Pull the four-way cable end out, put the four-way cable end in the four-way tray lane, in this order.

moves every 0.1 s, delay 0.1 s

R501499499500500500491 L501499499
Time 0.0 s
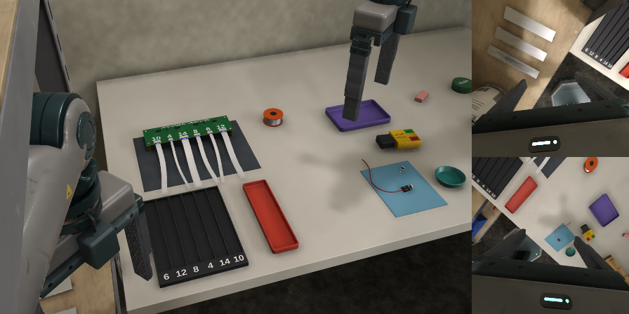C539 R555609418500600500557500582128e636555441 L459627326500600500557500582128e464576243

R494502501501501501500
R484505504502503502483
R468511508504507503500
R454517512506510504484
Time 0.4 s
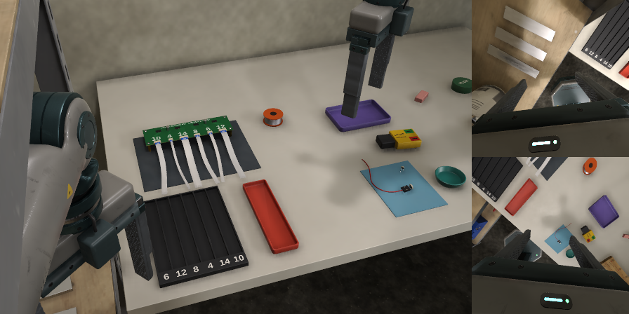C539 R551611420498600502559500581103e633555441 L459626327500600500557500582128e464576243

R443521516507512505500
R437523518508513506484e449502493
R434524519509514506500
R433524519509514507483
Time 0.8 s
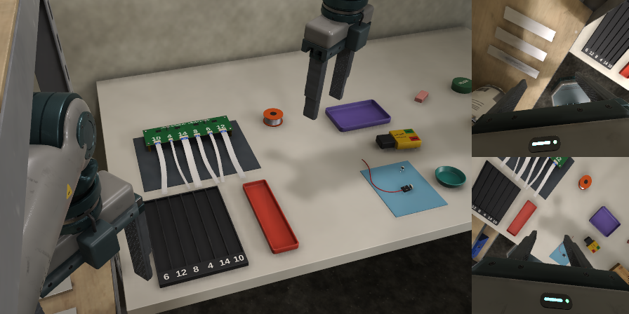C539 R533618425495599509570497572071e619556439 L459627327500600500557500582128e464576243

R433524519509514507500
R433524519509514507483
R434524519509514507500
R434524519510513507484
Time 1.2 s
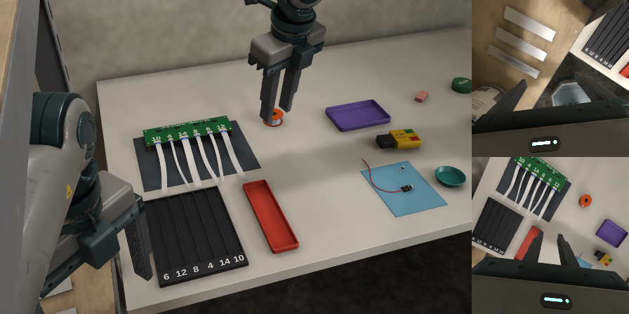C539 R512626431491598519580496560037e602559435 L459627326500600500557500582128e464576243

R434524519510513507500
R434524520510514508492
R434524520509514508500
R434524520509514508500
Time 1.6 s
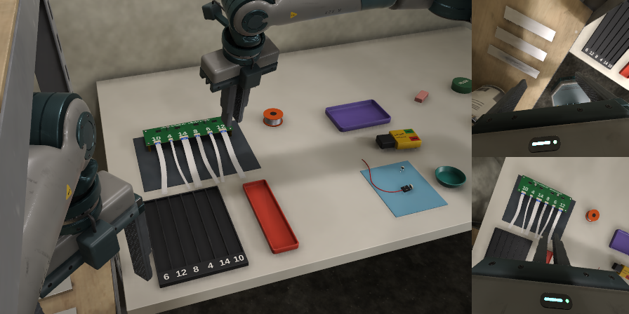C539 R491633437488595529588496547013e584564427 L459627326500600500557500582128e464576243

R436523519509513507500
R438522518509513507500
R447518516508511506500
R459514513507509505500
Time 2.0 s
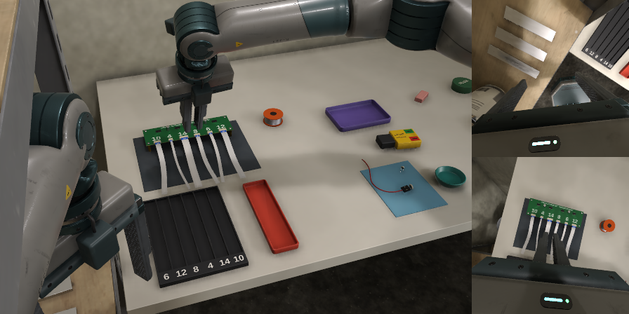C539 R472641443488591539594498534013e566571414 L459627326500600500557500582128e464576243

R474508509
R487503505504503503500
R495500502
hold
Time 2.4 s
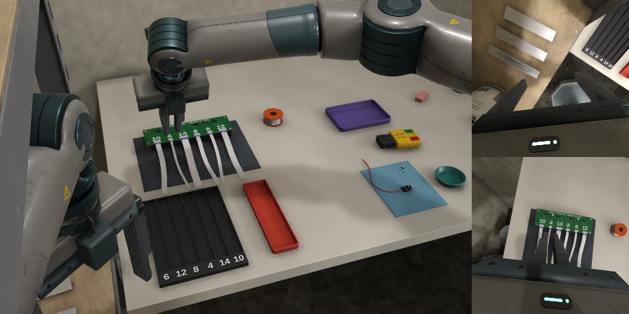C539 R465643445487589543596500529013e559574407 L459627326500600500557500582128e464576243

hold
hold
R501499499500500500500
R502499499
R502505501499500500500
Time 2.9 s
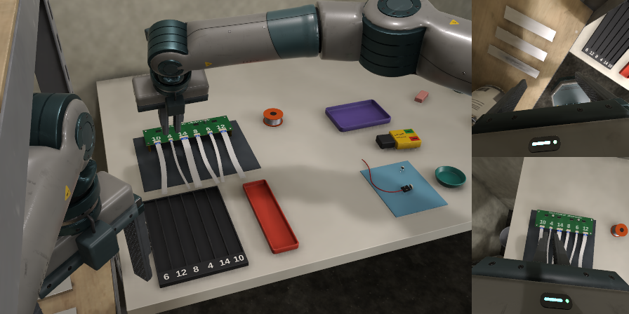C539 R465643445487589544596500529013e559574407 L459627326500600500557500582128e464576243

R501515503497500499500
R500524505496501499500
R499528506496501499500
R499527507497501499500
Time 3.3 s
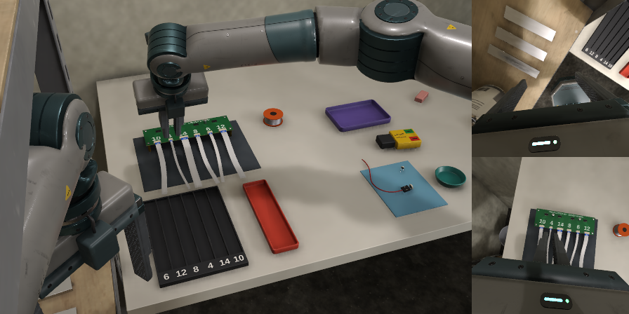C539 R464648446488590541596500529013e556578405 L459627326500600500557500582128e464576243

R500524508
R499520507499500500500
R500518507
R500514505
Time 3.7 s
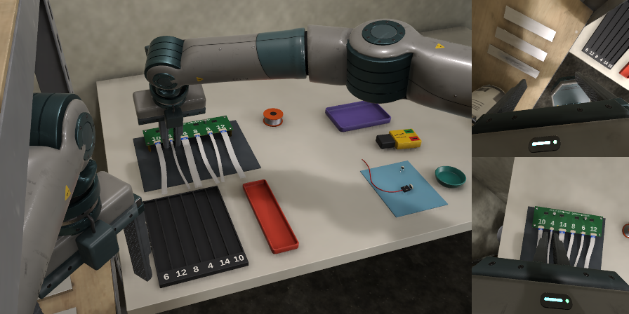C539 R463656449489591539596500528013e553584400 L459627326500600500557500582128e464576243

hold
L501499500
hold
hold
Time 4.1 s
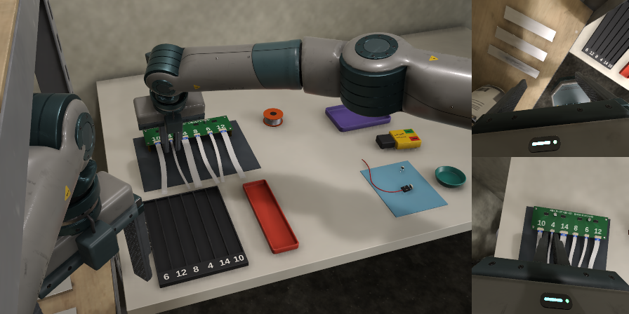C539 R463659450489591539596500528013e552586398 L458627326500600500557500582128e464576243

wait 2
R505499499
R506499500
R506498500
hold
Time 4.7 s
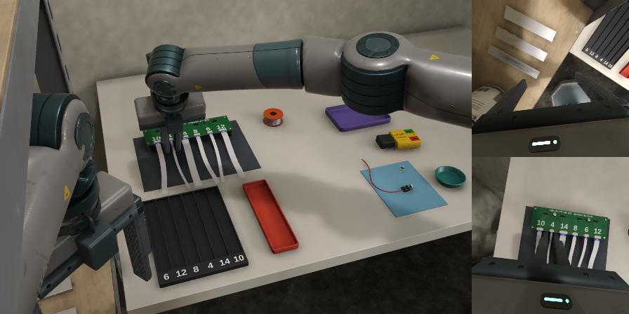C539 R463659450489591539596500528013e553586400 L458627326500600500557500582128e464576243

hold
hold
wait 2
R503499499500500500497
hold
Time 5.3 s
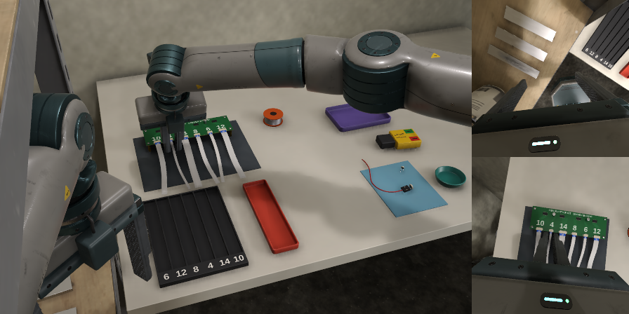C539 R464659450489591539596500528013e553585400 L458627326500600500557500582128e464576243

R503499499500500500497
hold
R503499499500500500497
hold
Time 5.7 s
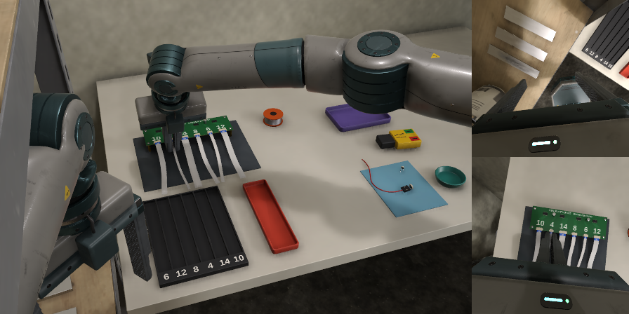C539 R464659450489591539596500528004e553586400 L458627326500600500557500582128e464576243

R503499498
R504499497500500501506
R504499495
R505499493
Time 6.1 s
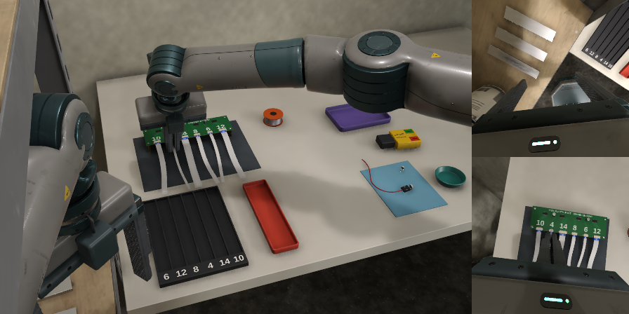C539 R464659450488591539596500528004e554585401 L458627326500600500557500582128e464576243

R505499492
hold
hold
hold
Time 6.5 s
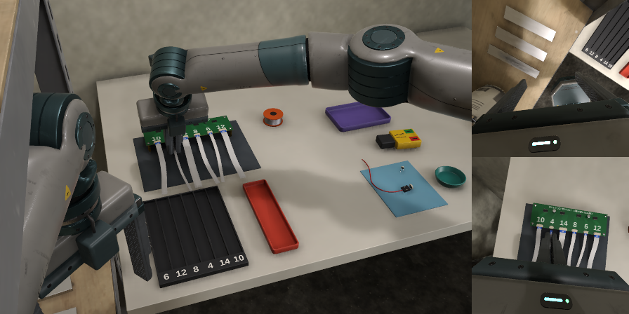C539 R464659448488591539596500528004e555585403 L458627326500600500557500582128e464576243

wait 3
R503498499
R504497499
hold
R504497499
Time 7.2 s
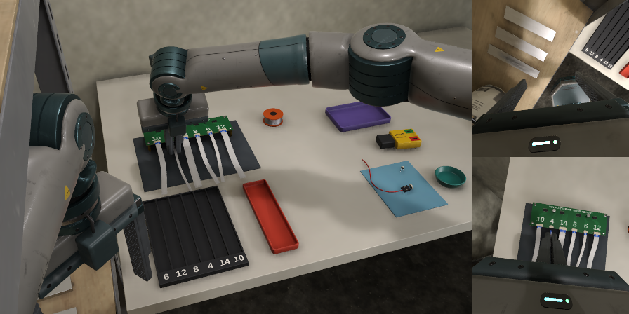C539 R465659448488591539596500528004e556584404 L458627326500600500557500582128e464576243

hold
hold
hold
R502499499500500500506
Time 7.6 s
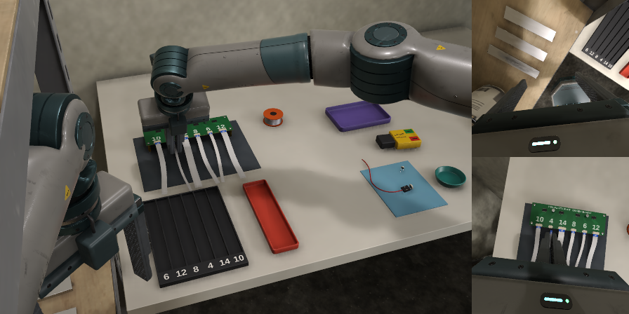C539 R465659448488591539596500528005e556584404 L458627326500600500557500582128e464576243

hold
R502492498499500499500
R502482496498500499500
R502468493497500499500
R503458492496501499500
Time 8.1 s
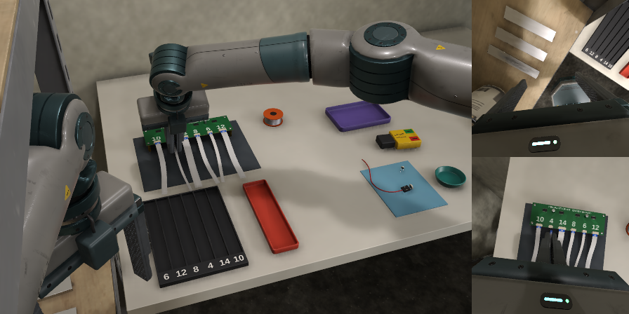C539 R465656448489592538596500529004e556582404 L458627326500600500557500582128e464576243

R504454489495501499500
R505455486495501498500
R508464477493502498500
R512476466490503498500
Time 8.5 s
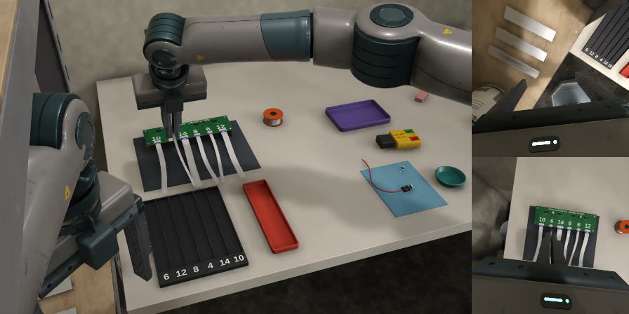C539 R465643444490594533596500528004e556574404 L459627326500600500557500582128e464576243

R516489454488505497500
R519499445486507497500
R520504439485508497500
R521507436485508497500
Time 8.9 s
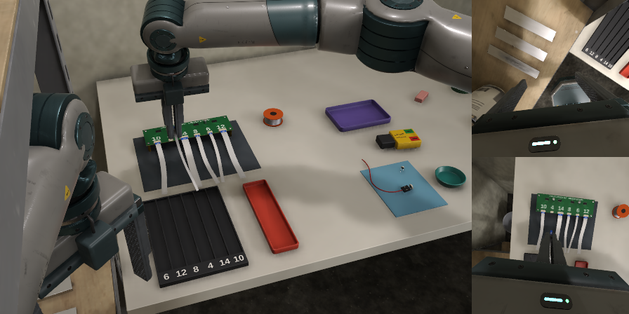C539 R469639431494597522597501522004e559572408 L459627326500600500557500582128e464576243

R521508436485508497500
R521508439485508497500
R518507447487507497500
R515505459489505497500e500505501
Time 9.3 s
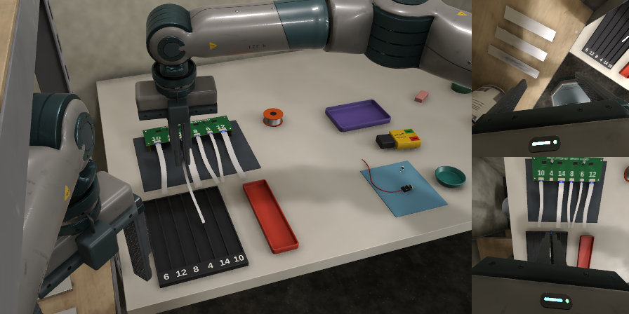C539 R475642412498600508599501514004e562573411 L458627326500600500557500582128e464576243

R510504472
hold
R503500493498501500500
hold
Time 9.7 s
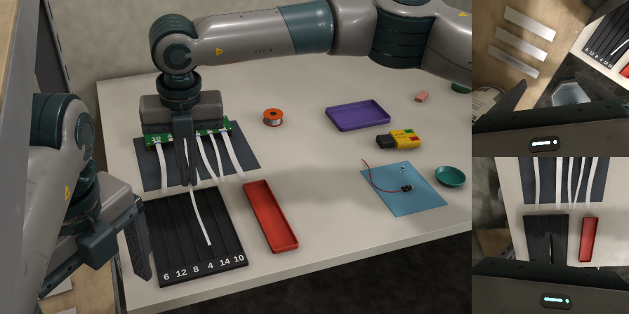C539 R478643403501600501599499511004e563574411 L458627326500600500557500582128e464576243

hold
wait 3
R501500500
hold
hold
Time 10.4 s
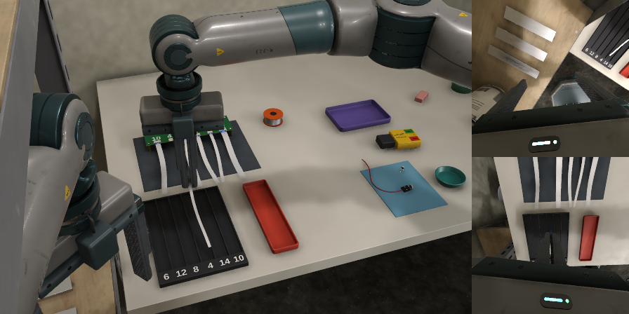C539 R478643403500600500599500510004e563574412 L458627326500600500557500582128e464576243

hold
R501508500500501500500
R501517501500502500500
R501526505
R500530508
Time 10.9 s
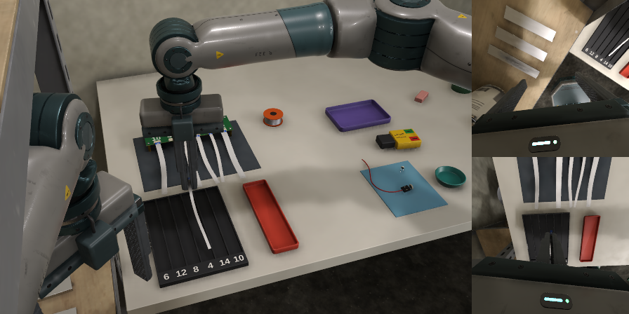C539 R478646403500600500600500509004e562576411 L459627326500600500557500582128e464576243

R499531511
R498530510500499501500
R499525508
R500519506
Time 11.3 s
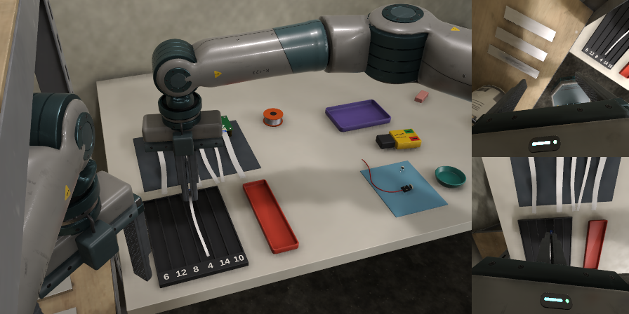C539 R477656406500600500600500509004e562582411 L458627326500600500557500582128e464576243

R501511503
hold
hold
hold
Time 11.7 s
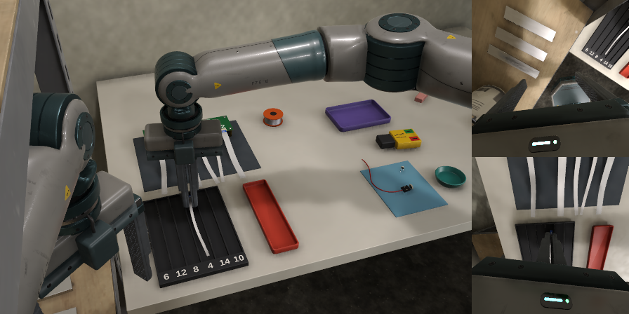C539 R477660407500600500600500510004e562583411 L459627326500600500557500582128e464576243

hold
R501499500500499500512
hold
hold
hold
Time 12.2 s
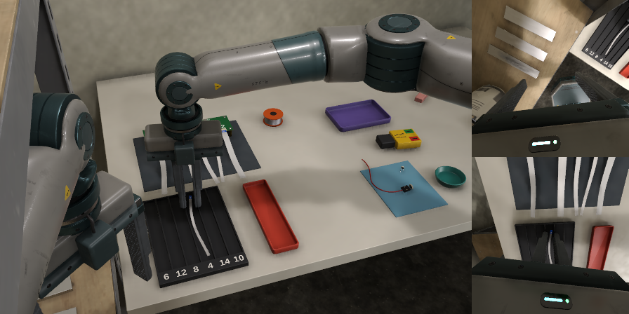C539 R476660407500600500599500510016e562583411 L458627326500600500557500582128e464576243

R502493500500500500510
R502483500
R502469500500500500537
R501457499
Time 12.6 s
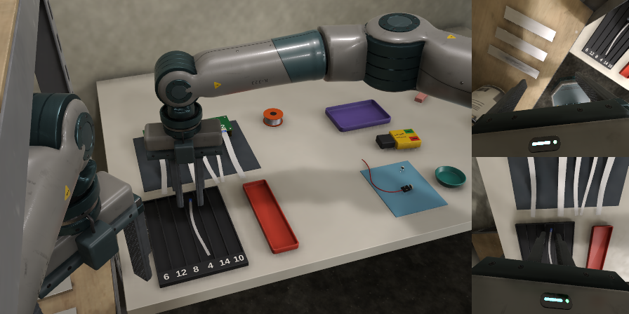C539 R477658407500600500599500510041e562581411 L458627326500600500557500582128e464576243

R501448499500500500540
R501443499500500500540
R501446499500500500535
R502455500
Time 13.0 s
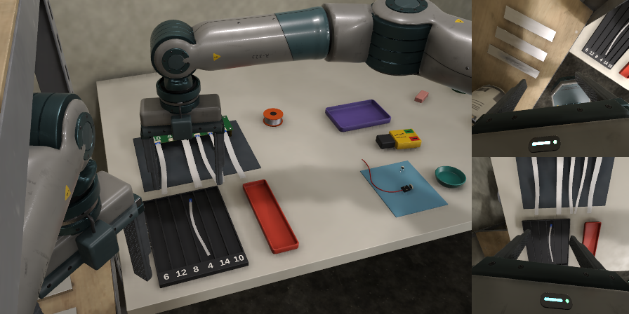C539 R476642407500600500599500510118e562573411 L459627326500600500557500582128e464576243

R502469500
R501482500
hold
hold
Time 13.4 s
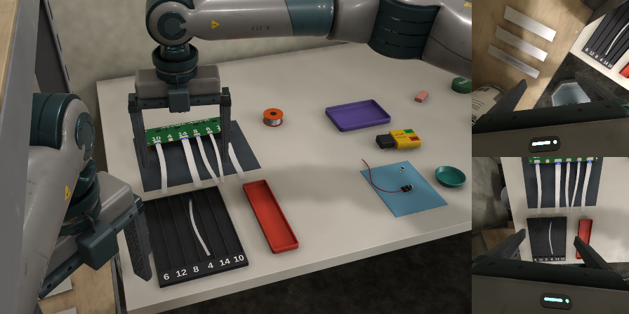C539 R476633407500600500599500510128e562569410 L459627326500600500557500582128e464576243

hold
hold
hold
hold
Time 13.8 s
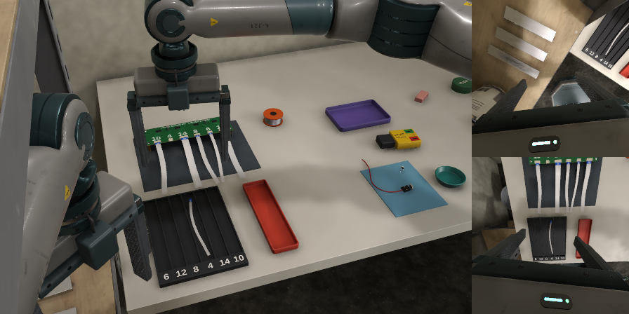C539 R476633407500600500599500510128e562568410 L458627326500600500557500582128e464576243

hold
hold
hold
hold
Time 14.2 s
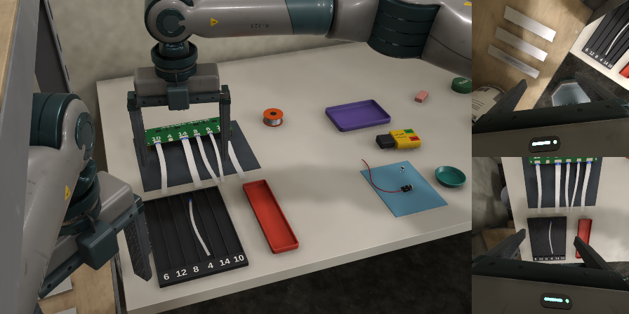C539 R476633407500600500599500510128e562568410 L458627326500600500557500582128e464576243

done
